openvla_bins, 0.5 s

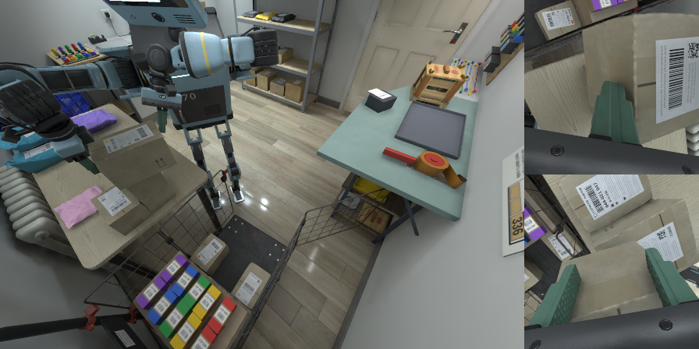R -513 -41 556, -15 52 84, -59 -73 35, 66. L -343 -157 633, -22 90 38, -87 1 -50, 0. Base. Camera 1490, -2 -64 -77

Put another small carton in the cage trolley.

128 128 128 128 128 128 152 128 128 128 128 128 128 1 130 131 130
